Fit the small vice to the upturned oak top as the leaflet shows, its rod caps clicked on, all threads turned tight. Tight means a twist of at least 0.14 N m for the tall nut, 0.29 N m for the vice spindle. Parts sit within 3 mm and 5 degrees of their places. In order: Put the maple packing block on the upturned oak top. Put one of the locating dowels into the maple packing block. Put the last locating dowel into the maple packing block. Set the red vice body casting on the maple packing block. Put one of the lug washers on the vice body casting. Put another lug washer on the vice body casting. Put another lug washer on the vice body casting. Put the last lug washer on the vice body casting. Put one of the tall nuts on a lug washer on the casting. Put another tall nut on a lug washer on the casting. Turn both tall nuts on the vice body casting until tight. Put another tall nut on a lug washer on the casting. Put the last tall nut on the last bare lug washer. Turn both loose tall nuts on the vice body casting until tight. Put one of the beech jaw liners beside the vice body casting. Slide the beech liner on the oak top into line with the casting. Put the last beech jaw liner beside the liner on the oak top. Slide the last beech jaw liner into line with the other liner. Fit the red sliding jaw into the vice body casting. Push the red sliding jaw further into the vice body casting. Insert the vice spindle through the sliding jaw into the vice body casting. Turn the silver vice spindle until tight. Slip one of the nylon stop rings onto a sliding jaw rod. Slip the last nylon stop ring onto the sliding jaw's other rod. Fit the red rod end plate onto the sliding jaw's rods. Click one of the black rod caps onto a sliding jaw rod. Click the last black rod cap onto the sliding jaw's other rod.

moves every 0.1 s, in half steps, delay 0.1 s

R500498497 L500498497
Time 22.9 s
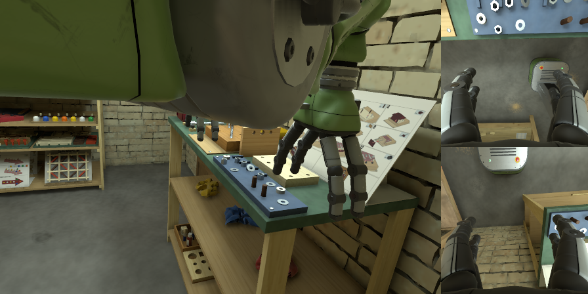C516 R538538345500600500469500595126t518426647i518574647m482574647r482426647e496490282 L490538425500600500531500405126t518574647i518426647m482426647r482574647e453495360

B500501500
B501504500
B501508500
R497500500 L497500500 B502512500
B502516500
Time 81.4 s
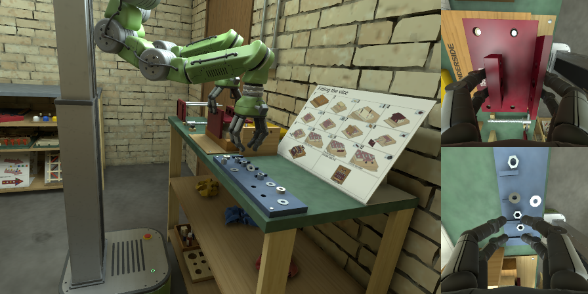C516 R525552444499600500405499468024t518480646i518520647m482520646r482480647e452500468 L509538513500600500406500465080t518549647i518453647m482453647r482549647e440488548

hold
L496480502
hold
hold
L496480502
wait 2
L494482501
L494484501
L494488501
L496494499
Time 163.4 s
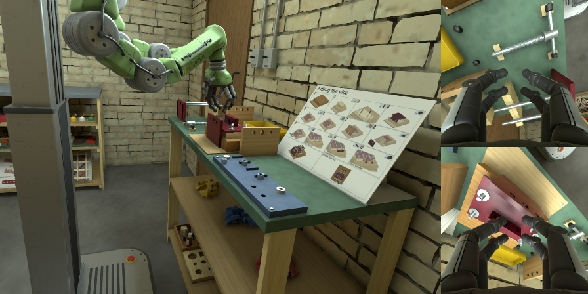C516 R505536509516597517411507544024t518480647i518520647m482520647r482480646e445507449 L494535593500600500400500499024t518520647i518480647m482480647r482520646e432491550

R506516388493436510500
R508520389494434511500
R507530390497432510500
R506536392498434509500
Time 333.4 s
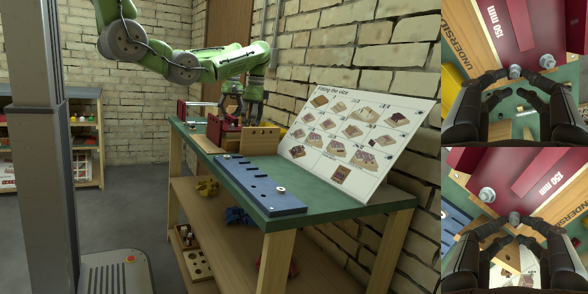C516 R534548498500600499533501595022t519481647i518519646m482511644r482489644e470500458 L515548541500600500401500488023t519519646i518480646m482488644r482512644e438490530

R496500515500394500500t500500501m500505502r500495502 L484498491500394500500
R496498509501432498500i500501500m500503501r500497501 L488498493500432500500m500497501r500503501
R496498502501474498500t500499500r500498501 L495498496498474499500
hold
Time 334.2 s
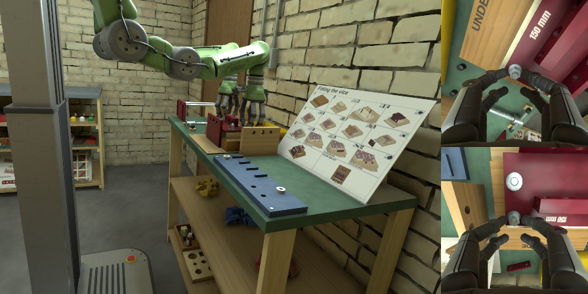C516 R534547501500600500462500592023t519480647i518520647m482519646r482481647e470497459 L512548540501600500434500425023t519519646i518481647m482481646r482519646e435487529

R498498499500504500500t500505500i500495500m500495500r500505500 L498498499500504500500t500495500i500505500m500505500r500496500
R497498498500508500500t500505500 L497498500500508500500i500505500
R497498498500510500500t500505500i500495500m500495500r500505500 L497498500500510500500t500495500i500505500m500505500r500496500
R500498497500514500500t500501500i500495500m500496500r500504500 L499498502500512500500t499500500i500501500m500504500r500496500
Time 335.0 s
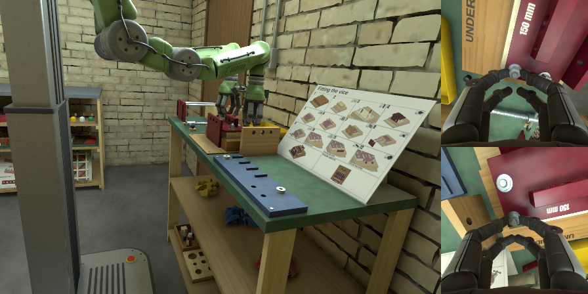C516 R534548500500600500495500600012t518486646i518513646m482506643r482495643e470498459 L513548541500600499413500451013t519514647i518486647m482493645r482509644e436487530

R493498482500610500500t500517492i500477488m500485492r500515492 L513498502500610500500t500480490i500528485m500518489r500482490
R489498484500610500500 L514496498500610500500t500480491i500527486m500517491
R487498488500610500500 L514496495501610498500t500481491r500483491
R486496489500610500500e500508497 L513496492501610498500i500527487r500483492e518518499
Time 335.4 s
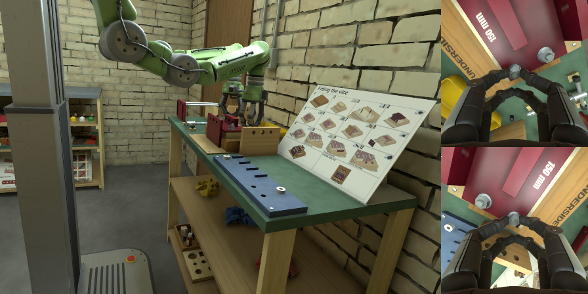C516 R533548497500600500568500573011t518486646i518513646m482505643r482495643e469502457 L517548541500600500404500528012t518514646i518486646m482495643r482506643e440490530

R483496492500610500500 L511496488500610500500t500482492m500516492r500484492
R482496494500610500500 L508496486500610500500
R482496497500602500500 L505496486501602498500i500526487
R488496499500564500500 L502496491500566500500t500483492i500525488m500515492r500485493
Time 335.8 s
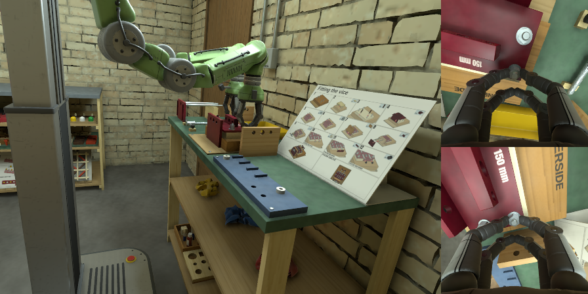C516 R530548495500600500600500502011t518486646i518513646m482505643r482495643e467505455 L520548539500600500453500588012t518514646i518486647m482495643r482506643e443493529

R494496501500524500500 Li500524488r500486493
L497498500500504500500t500484493i500524489m500514493r500487494
Li500523489m500513493
Lm500513494
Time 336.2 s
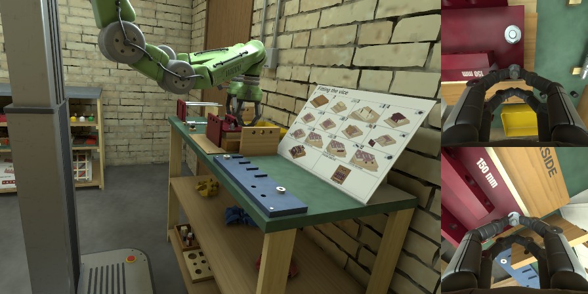C516 R529548495499600500599500483011t518486646i518513646m482505643r482495643e466507455 L520548538500600500472500596012t518514646i518486647m482495643r482506643e443494529

Rt500513494i500482492m500489494r500512494 Lt500488496i500517493m500510496r500491496
R498496499500496500500t500504498i500494497m500496498r500504498 L497496500500496500500t500496499i500506498m500503499r500497499
R500496500500486500500t500499500i500501500m500501500r500499500 L496496502500484500500t500501500i500499500m500500499r500501500
R506496499500448500500t500499500i500501500m500501500 L492498507500448500500i500499500m500499500r500501500
R512498501501410498500t500499500i500502500m500501500r500498500 L489498512500410500500t500502499i500499499m500498499r500502499
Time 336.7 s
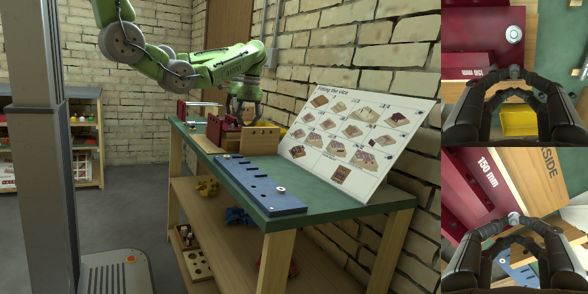C516 R529547495499600500599501488014t518485646i518514646m482507643r482494643e467506456 L520547539500600500467500594014t518515647i518485647m482494644r482507644e443494529

R513500502500390500500t500498500i500502500m500502500r500498500 L486500512500390500500t500502500i500498500m500498500r500502500
R512500507500386500500t500497500i500503500m500503500r500497500 L484500511500386500500t500504500i500496500m500496500r500504500
R513498510500384500500 L482498507500386500500i500497500e488494503
R509498512500386500500m500503500r500497500 L480498503500386500500
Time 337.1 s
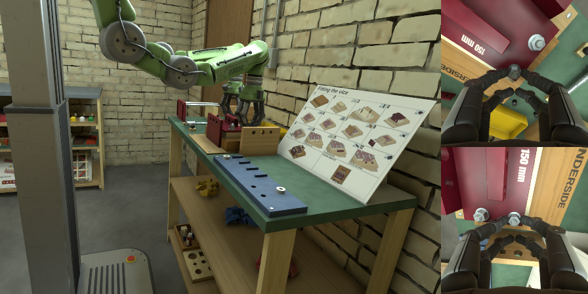C516 R533548496500600500575501566020t518482647i518518646m482509643r482491643e469502457 L517548541500600500408500539021t518518647i518481647m482491644r482510644e440491530

R505498514500386500500m500506502r500494502 L481500498500386500500t500500499m500494502r500505502
R501500516502386501500m500507502r500493502 L481500496500384500500i500501500m500493502r500506502
R500498517503386500500m500507502r500493502 L482498491500386500500t500499500m500493502r500506502
R495498516501392498500m500505502r500495502 L483500490500392500500t500500501r500504501
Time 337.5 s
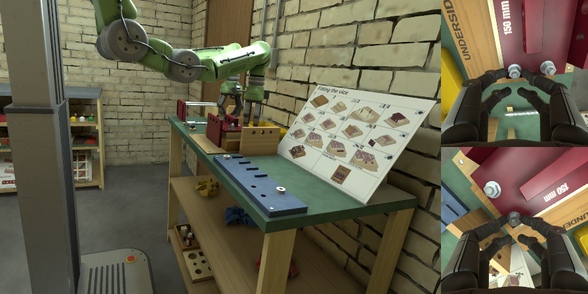C516 R534548499499600499513501599022t518481647i518519646m482514645r482486645e470498458 L514548541500600500406500467023t518519646i518480647m482486645r482514645e437489530

R496498509500432500500 L489500494500432500500m500497501r500503501
R498498503500474500500 L495498496500474500500
Rr500499500
hold
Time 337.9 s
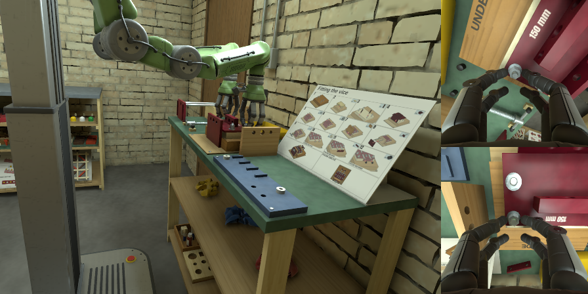C516 R534547502500600500462500592022t518481647i518519646m482519647r482481647e470496459 L512548540500600500434500425022t518519647i518481647m482482646r482519646e435486529

hold
R497498498
Rt500503500i500498500m500497500r500503500 Lt500496499i500504499m500503500r500498500
R498498499500502500500t500505500i500496500m500495500r500505500 L497498500500502500500t500494499i500506499m500505500r500495500
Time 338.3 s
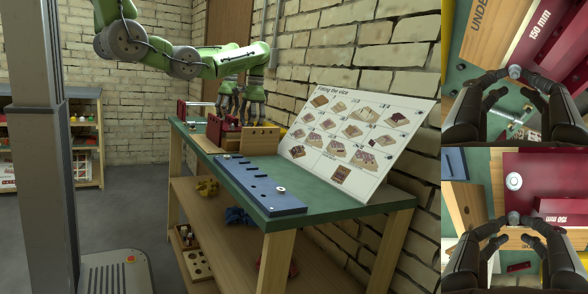C516 R534548501500600500462500592022t518481647i518519646m482519647r482481646e470496459 L512548540500600500434500425022t518519647i518481647m482481646r482519646e435486529

R498498499500504500500t500505500i500496500m500495500 L497498500500504500500t500494500i500506500
R498498499500508500500t500505500i500496500m500495500r500505500 L500498500500506500500t500495500i500505500m500505500r500495500
R497498498500510500500t500500499i500495500m500496500r500504500 L500500500500510500500t500499500i500501500m500501500r500499500
R498498496500512500500t500506498i500493498m500493498r500506498 L499500502500514500500t500490496i500514494m500513495r500488495
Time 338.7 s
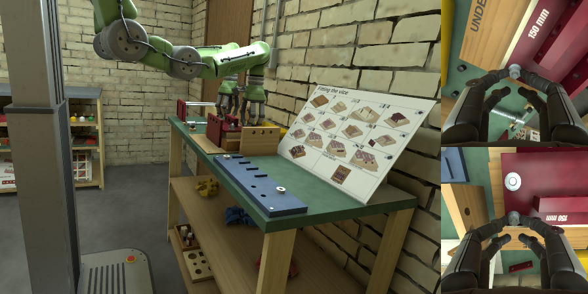C516 R534547501500600500466500594015t518485647i518515647m482514647r482486647e470497459 L512547540500600500431500427014t518515647i518485647m482487647r482514646e436486529

R498500496500522500500t500515493i500481491m500482491r500518491 L500500503500522500500t500482491i500525487m500523488r500477488
R500500490500556500500t500523489i500471483m500473484r500527484 L505498504501554498500t500480490i500528485m500524487r500476487
R499498484500590500500t500521490i500472485m500479487r500521488 L511498506501590498500i500527487m500517491r500482491
R498498483500606500500i500473486m500481490r500519490 L514498505500606500500t500482492i500526488m500516492r500484492
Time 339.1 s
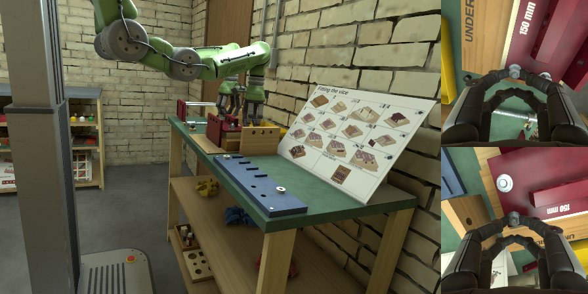C516 R534548500499600500495500600011t518486646i518513646m482505643r482495643e470498459 L513548541500600500413500451012t518513646i518486646m482495643r482506643e436487529

R494498485500610500500t500519491r500518491e501510496 L516498502500610500500i500525488e522518504
R489496484498610499500i500474487m500482491 L514498498500610500500t500483492m500515492
R488496486498610499500i500475487r500517491 L514496495498610499500i500524489m500515493r500486493
R486498489500610500500t500518492m500483491 L513498492500610500500t500484493i500523489m500514493
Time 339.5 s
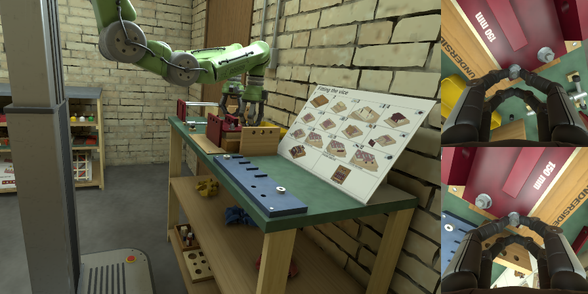C516 R533548497500600499568501574011t518486646i518514646m482505643r482495643e469501457 L517548541500600500404500528012t518513646i518486646m482495643r482505643e440491530

R483498492501610498500i500476488m500484491r500516492 L511498488501610498500r500487494
R482498494500610500500t500517492 L508496486500610500500i500522490m500513494
R482496497500602500500i500477489m500485492r500515492 L505496486500602500500t500485493r500488494
R488498499500564500500t500517493 L502498491500566500500m500512494
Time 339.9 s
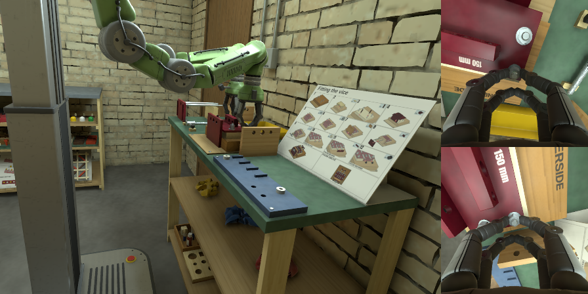C516 R530548495500600500600500503011t518486646i518513646m482505643r482494643e467506456 L520548539500600500453500588012t518513647i518486646m482495643r482506643e443493529

R494496501500524500500m500486492 Li500521490
R497496500 Lt500486494i500521491m500511495r500489495
Rt500516493i500478490m500486493r500514493
Rt500512495i500483493m500490495r500510495 Lt500489496i500516494m500508496r500492496
R498496499500496500500t500504499i500494498m500496499r500504499 L497496500500496500500t500496499i500506498m500503499r500497499
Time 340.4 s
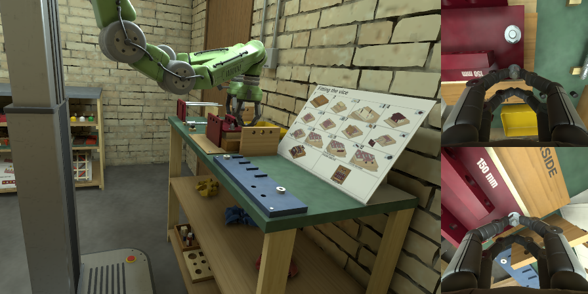C516 R529548495499600500599501483011t518486647i518514646m482505643r482494643e466507456 L520548538500600500471500596012t518513647i518486647m482495644r482506643e443494529

R501496498500486500500t500499500i500501500m500501500r500499500 L496496502500486500500t500501500i500499500m500499500r500501500
R506498499500448500500t500499500m500501500r500499500 L494498505500448500500t500501500m500499500r500501500
R512498501501408498500t500499499i500502499m500502499r500498499 L490498510500408500500t500502500i500499500m500498500r500502500
R515500504501390498500t500498500i500502500m500502500r500498500 L486500512500390500500t500502500i500498500m500498500r500502500e491494506
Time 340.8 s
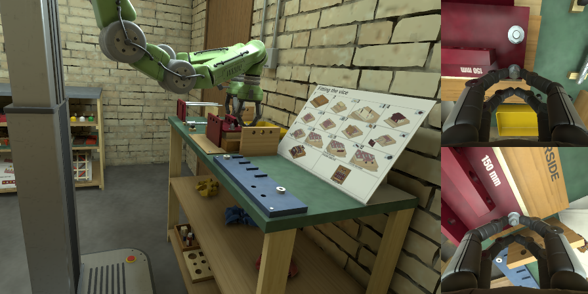C516 R530547495499600500600501500015t518484647i518515647m482507644r482493644e467506456 L520548539500600500456500590015t518515647i518484647m482493644r482508644e443493529

R514500505500386500500t500496500i500504500m500504500r500496500 L483500510500386500500t500504499i500496499m500493500r500506500
R511498508500386500500t500496500m500503500 L482498507500386500500t500504499i500496499m500491501r500508501
R509498512500386500500i500501500 L480500503500386500500t500502499m500491502r500508502
R506498515500384500500t500500499m500505501r500495501 L480498500500384500500i500499500m500494502r500506502
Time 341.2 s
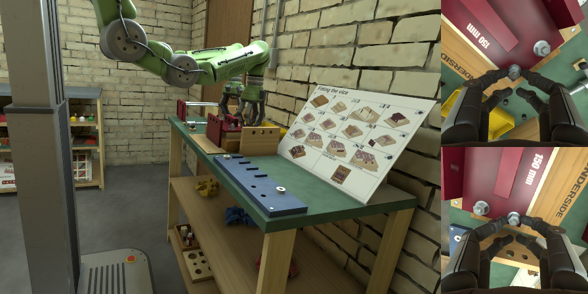C516 R533548497499600500568501573022t518481647i518519647m482510644r482490644e469502457 L517548541500600500404500529022t518519646i518481646m482488644r482512644e440491530

R502498517501386498500t500501500m500507502r500494502 L480498497500384500500t500499500i500501500
R497498518501386498500i500501500m500507502r500494502 L483498492500386500500m500498501r500502501
R494500515500394500500i500501500m500505502r500495502 L484500491500394500500r500502501
R496500509500432500500m500503501 L489500492500432500500
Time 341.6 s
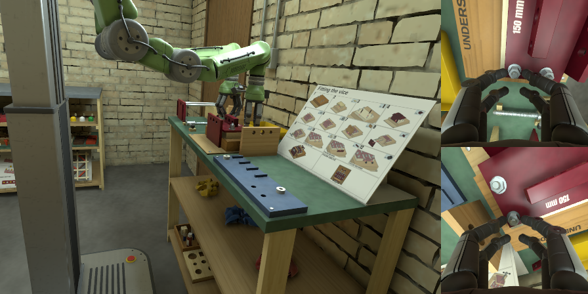C516 R534548500500600500492500600022t518480647i518519647m482516645r482484645e470498459 L513548541500600500415500448023t518519646i518480646m482482646r482518646e436487529

R499498502500474500500 L495498496500474500500m500499500
L498498499
hold
hold
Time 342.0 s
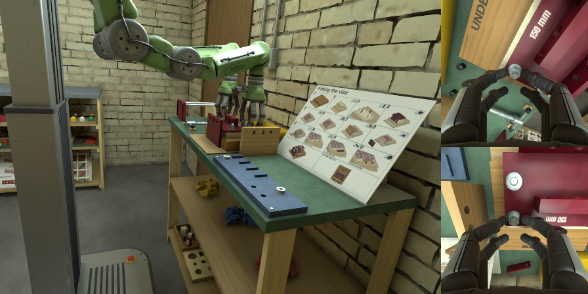C516 R534548501500600500462500592023t518480647i518520647m482519646r482481646e470497459 L512548540500600500434500425023t518519646i518481646m482481647r482519647e435486529

hold
R497498498500502500500t500506500i500495500m500496500r500505500 L498498499500502500500t500496500i500504500m500505500r500495500
R497498498500504500500 L498498499500504500500
R498498499500506500500t500506500i500495500m500496500 L498498499500508500500t500496500i500504500r500495500
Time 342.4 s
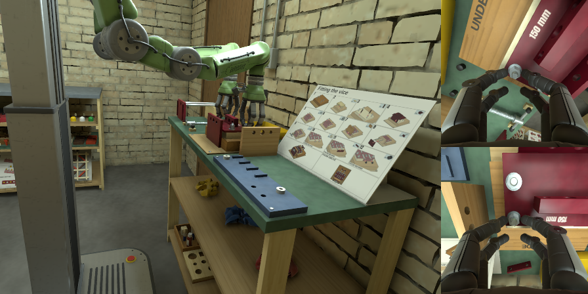C516 R534548501500600500463500593017t518484647i518517647m482516646r482484647e470497459 L512548540500600500433500426018t518516646i518483646m482484647r482516647e435486529

R498500499500510500500t500501499i500495500m500496500r500505500 L500500500500510500500t500496500i500504500m500505500r500495500
R500500497500514500500t500502499i500499500m500498500r500501500 L499500502500512500500t500496500i500499500
R498498496500524500500t500511496i500487495m500489496r500512496e503496500 L500498503500522500500t500496498i500507497m500507497r500493497e503514502
R499498492500556500500t500519491i500477488m500479489r500522488 L505498504501556498500t500487494i500520491m500518491r500481491
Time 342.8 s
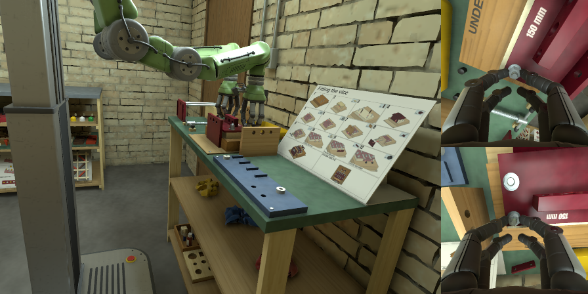C516 R534548501499600500471500596015t518484647i518515647m482513646r482488646e470497459 L512548540500600500428500431015t518514647i518483647m482488647r482512647e436486529

R498498486501588498500t500523489i500471484m500474486r500526485 L510498507501590498500t500480489i500531484m500527484r500472483
R496498485501604498500t501520490i500474486m500482490r500517490 L514498505500606500500t500481490i500529485m500521487r500478487
R494498485500610500500t501520491i500474487m500484491 L515498504500610500500t500480491i500528486m500520489
R491498486500610500500t500519491i500475488m500485492r500515492 L514496498500610500500
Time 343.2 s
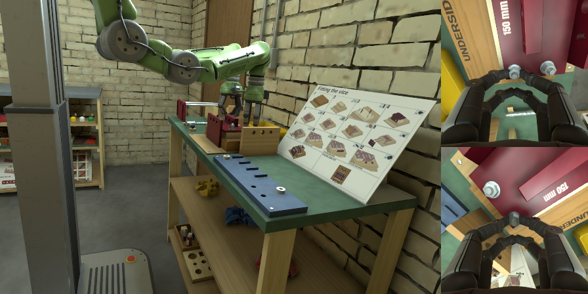C516 R534548498500600500533500594011t518486646i518513646m482506643r482495643e470500458 L515548541500600500401500489011t518513646i518486646m482495643r482505643e438490530

R487496488500610500500i500476488 L514496495500608500500i500528486m500520489
R486496489500610500500t500518492i500476489m500485493 L513496492500610500500t500481491r500480489
R483498492500610500500 L510496490498610499500t500482491i500527487m500519490r500481490
R481496496500610500500i500477489m500486493r500514493 L510498487498610499500i500526487m500518491r500482490
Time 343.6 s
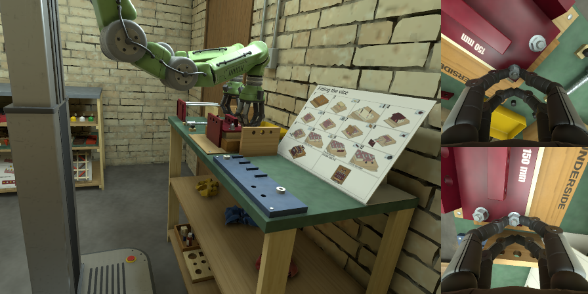C516 R531548496500600500591500541011t518486647i518513646m482506643r482495643e468504456 L518548540500600500423500564011t518513646i518486646m482495643r482505643e441491530

R481496498500602500500 L505498486500602500500t500483492i500525488m500517492r500483491
R487498500500566500500r500513493 L502496491501566498500
R494498501500526500500t500517493m500487494 Lt500484493i500524489m500516492r500484492
Rt500516493i500478490r500512494 Li500523489m500515492
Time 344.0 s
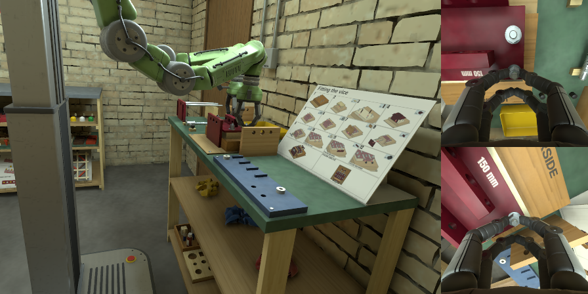C516 R529548495500600500599500483011t518487646i518514646m482506643r482495643e466508456 L520548538500600500471500596012t518513646i518486646m482495643r482505644e443493529

Rm500488494 Lt500485493r500485492
Ri500479490 Li500522490m500514493
Ri500480491m500489495r500511495 Li500521490r500486492
Rt500515494 Lt500486494r500486493
Li500521491m500513494
Rm500490495r500510495
Ri500481491
Rt500514494i500482492m500491496
Rr500509496 Li500520491m500512494r500487494
hold
Rt500511496i500486494m500493497r500507497 Lt500489495i500516493m500510495r500490495
R498496499500496500500t500504499i500494498m500497499r500503499 L497496500500498500500t500496498i500506498m500504498r500496498
R500496500500488500500t500499500i500501500m500501500r500499500 L496494502500488500500t500501500i500499500m500499500r500501500
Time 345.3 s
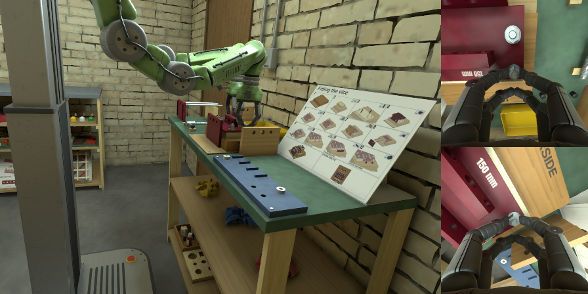C516 R529548495500600500599500484012t518486647i518514646m482506644r482495644e466508456 L520548538501600500471500596012t518513646i518485646m482494644r482505644e443494529

R506498499500452500500t500499500i500501500m500501500e503498502 L495496506500452500500t500501500i500499500m500499500e502498504
R512498501500412500500t500498500i500502500m500502500r500498500 L492498511499412502500t500502500i500499500m500498500r500502500
R515498504500388500500t500498500i500502500m500502500r500498500 L486500512499388502500t500502500i500498500m500498500r500502500
R515498506500384500500t500496499i500504499m500505500r500494500 L482500511500384500500t500504500i500496500m500496500r500504500
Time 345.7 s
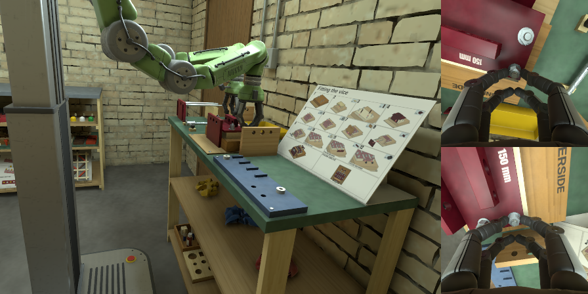C516 R531548496499600500593501538018t518483648i518517647m482509644r482492644e468506456 L518547540500600500425500566018t518517647i518483647m482492644r482508644e442492530

R511498508500384500500t500496499i500504500m500507502r500492502 L481500508500384500500t500504500
R509498512501384498500i500502500m500508502r500491502 L480498503500384500500t500502500
R505498514503384500500t501500500m500506502r500493502 L481498498500382500500i500500499m500494501r500506501
R501498516500384500500t500501500m500504501e506492505 L481498496500384500500i500501500m500494502r500507502e487492498
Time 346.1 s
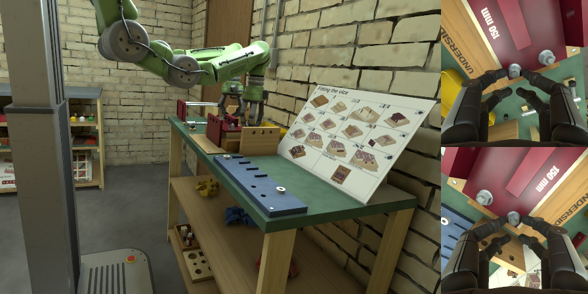C516 R534548498500600500542500591025t518479647i518520647m482515645r482485646e470503457 L515547542500600500400500497024t518520647i518480647m482489644r482511644e439490530

R498494519500384500500m500503501r500497501 L482496491500384500500m500494502
R497494518500390500500 L483494490500390500500m500496501r500504501
R496496509500428500500 L490498493500428500500m500497501r500503501
R496506502500470500500 L495504496500470500500
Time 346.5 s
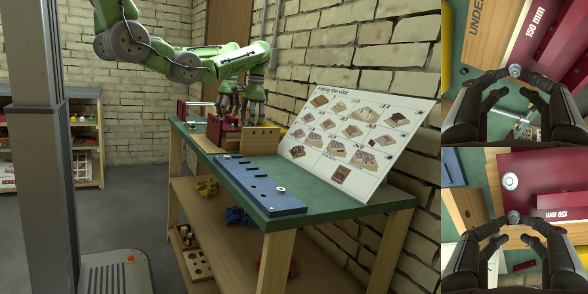C516 R534547501500600500464500593023t518480647i518520647m482519646r482481647e471500459 L512547540500600500432500427023t518519647i518481647m482482646r482518646e435487529

L497504498
L498502499
hold
hold
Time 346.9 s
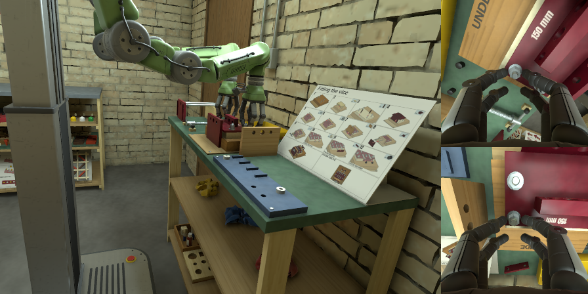C516 R534548502500600500459500591023t518480647i518520647m482519647r482481647e471500460 L512548540500600500437500423023t518519647i518481647m482481647r482519647e435487529

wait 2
R497498498501500498500 L497500498498500499500
hold
L498500499
hold
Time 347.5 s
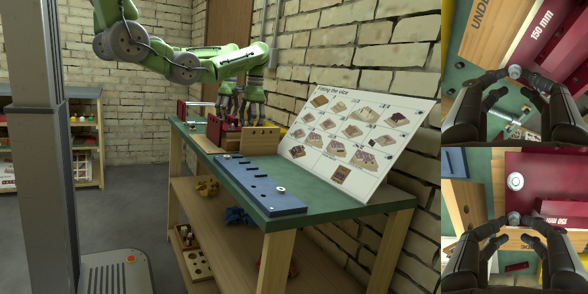C516 R534548501500600500459500591023t518480647i518520647m482519647r482481647e470500459 L512548540500600500437500423023t518519647i518481647m482481647r482519647e435487529

hold
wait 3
L498500496
hold
hold
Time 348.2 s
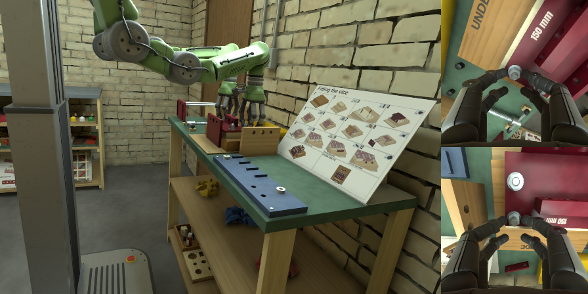C516 R534548501500600500459500591023t518480647i518520647m482519647r482481647e470500459 L512548540501600499437500423023t518519647i518481647m482481647r482519647e435487529

hold
Rt500505500i500495500m500495500r500505500 Lt500495500i500505500m500505500r500494500
hold
Rt500505500i500495500m500495500r500505500 Lt500495500i500505500m500505500
Rt500505500i500495500m500495500r500505500 Lt500495500i500501500m500505500r500494500
